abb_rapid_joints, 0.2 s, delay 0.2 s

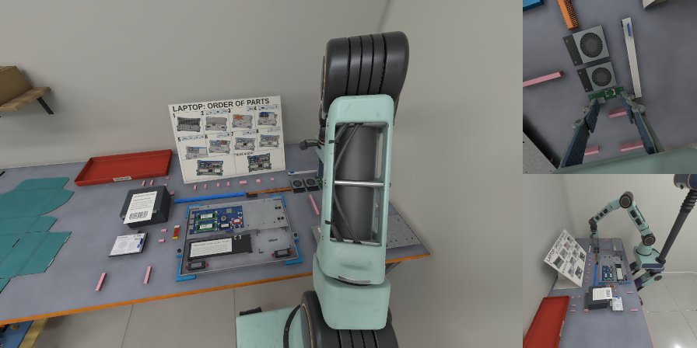R joints 8 34 -14 96 0 48 -110, 521 -204 824, 0 -14 -99, 100 0 0, 48. Torso joints 243. Base. Camera 0 124 1384, 71 -10 -69, -14 -99 0
MoveAbsJ [8.3,34.4,-13.8,96.1,0.2,47.8,-110.0], vmax, fine, tool0;
g_MoveTo 48.0;
Set_torso [243.4];
Set_base [0.0,0.0,0.0];

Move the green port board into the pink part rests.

MoveAbsJ [8.3,34.3,-13.8,96.2,0.2,47.6,-110.0], vmax, fine, tool0;
g_MoveTo 59.2;
Set_base [-0.2,0.0,0.0];
